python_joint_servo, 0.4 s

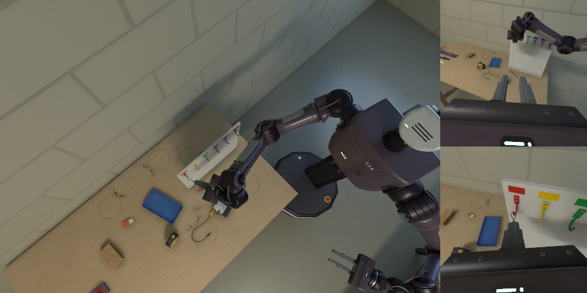R joints 65 14 -39 63 -67 -103 -47, 716 -249 1122, 51 -67 -54, -80 -61 1, 0. L joints -28 51 54 131 -63 34 -115, 408 245 1201, 51 -83 -23, -85 -53 4, 22. Torso joints 786. Base. Camera 704 -59 2186, -14 -26 -96, -87 49 -1
right.servo_j([1.134, 0.246, -0.684, 1.105, -1.170, -1.798, -0.812])
right.gripper.move(0.000)
left.servo_j([-0.485, 0.881, 0.937, 2.289, -1.094, 0.585, -2.007])
left.gripper.move(0.022)
torso.move(0.786)
base.move(0.000, 0.000, 0.000)

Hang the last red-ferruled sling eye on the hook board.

right.servo_j([0.967, 0.195, -0.534, 1.445, -1.087, -1.978, -1.061])
right.gripper.move(0.024)
left.servo_j([-0.503, 0.885, 0.806, 2.350, -0.985, 0.194, -1.937])
base.move(0.000, 0.000, 0.002)
